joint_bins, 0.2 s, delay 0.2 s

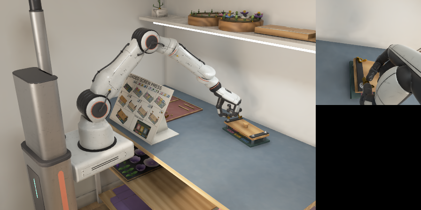R joints 10 41 86 -58 35 66, 777 -191 73, 2 -2 -100, 69 -72 3, 0, tips 24 51 155, 26 80 157, 9 63 92, -14 60 82, -31 58 74. Torso joints 533. Base. Camera -556 -1075 799, 62 68 -38, 74 -68 -1

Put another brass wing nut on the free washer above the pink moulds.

128 129 128 127 127 129 1 128 128 128 128 128 128 128 128 128 128 128 128 128 128 128 128 128 128 128
